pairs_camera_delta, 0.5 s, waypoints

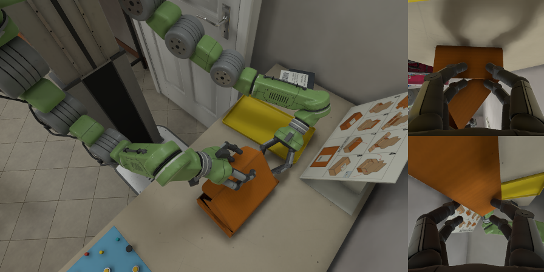R 105 84 623, 71 11 69, -40 -74 53, 54, tips 19 -35 147, 18 34 147, -18 35 146, -18 -35 146. L 218 102 748, -55 81 20, 72 58 -37, 32, tips 19 25 146, 18 -24 146, -18 -24 146, -18 24 147. Base. Camera 1578, -4 -50 -87

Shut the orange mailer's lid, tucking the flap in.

R: position x=+0 y=+19 z=+30 rotation rx=-7.9 ry=+6.9 rz=-1.8 grip=-1 index index_x=+0 index_y=-1 index_z=+0 middle middle_x=+0 middle_y=+0 middle_z=+0 | L: position x=-1 y=+3 z=+4 rotation rx=+0.4 ry=+0.0 rz=-0.2 grip=+1 thumb thumb_x=+0 thumb_y=+1 thumb_z=+0 index index_x=+0 index_y=+0 index_z=+0 middle middle_x=+0 middle_y=+1 middle_z=+1 ring ring_x=+0 ring_y=+0 ring_z=+0 | base forward=+0 left=+0 turn_left=+0.0
